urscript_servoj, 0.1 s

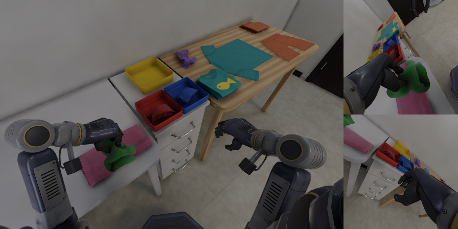R joints 43 -4 -14 136 37 -97 -36, 365 -215 876, 19 9 -98, 89 40 21, 32, tips 15 23 124, 21 70 125, 4 70 125, -13 71 122, -27 73 109. L joints 36 16 -25 125 47 -109 -35, 378 147 887, 6 -8 -100, -60 80 -10, 12, tips 14 -22 125, 21 -49 125, 6 -49 126, -12 -47 121, -28 -49 109. Torso joints 515. Base. Head -6 52. Camera 109 -11 1370, 62 -6 -78, -10 -100 0
servoj([0.7443, -0.0628, -0.2413, 2.3804, 0.6440, -1.6860, -0.6343]) # right
rq_move(170) # right
set_thumb([0.015, 0.023, 0.124]) # right
set_index([0.021, 0.070, 0.125]) # right
set_middle([0.004, 0.070, 0.125]) # right
set_ring([-0.013, 0.071, 0.122]) # right
set_little([-0.027, 0.073, 0.109]) # right
servoj([0.6306, 0.2796, -0.4319, 2.1871, 0.8279, -1.8991, -0.6148]) # left
rq_move(222) # left
set_thumb([0.014, -0.022, 0.125]) # left
set_index([0.021, -0.049, 0.125]) # left
set_middle([0.006, -0.049, 0.126]) # left
set_ring([-0.012, -0.047, 0.121]) # left
set_little([-0.028, -0.049, 0.109]) # left
set_torso([0.515])
set_base([0.000, 0.000, 0.0000])
set_head([-0.0980, 0.8992])

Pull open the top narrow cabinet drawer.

servoj([0.7391, -0.0652, -0.2467, 2.3855, 0.6346, -1.6835, -0.6294]) # right
set_thumb([0.015, 0.023, 0.125]) # right
set_index([0.021, 0.070, 0.126]) # right
set_middle([0.004, 0.071, 0.125]) # right
servoj([0.6396, 0.2695, -0.4246, 2.1861, 0.8376, -1.8922, -0.6306]) # left
rq_move(254) # left
set_thumb([0.019, -0.062, 0.109]) # left
set_index([0.019, -0.029, 0.115]) # left
set_middle([0.005, -0.037, 0.120]) # left
set_ring([-0.012, -0.043, 0.120]) # left
set_base([0.000, -0.034, -0.0701])
